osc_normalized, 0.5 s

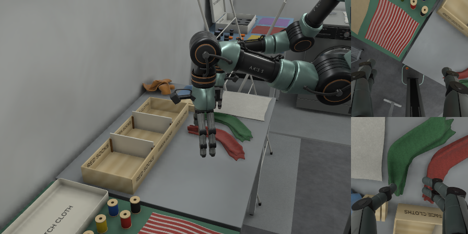R 427 -463 111, 0 0 -100, 27 96 0, 50, tips 0 -34 145, 12 33 147, -12 33 146. L 613 96 312, 0 0 -100, 0 -100 0, 126, tips 0 75 145, 12 -74 147, -12 -74 147. Base. Camera 774 839 800, -11 -86 -50, -99 13 -1

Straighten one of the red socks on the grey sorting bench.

[-0.051, 0.448, 0.036, -0.003, -0.001, 0.170, 0.20, 0.000, 0.000, 0.000, 0.000, 0.000, 0.000, 0.000, 0.000, 0.000, 0.000, 0.000, 0.000, 0.000, 0.000, 0.000, -1.00, 0.000, 0.000, 0.000, 0.000, 0.000, 0.000, 0.000, 0.000, 0.000, 0.000, 0.000, 0.000]
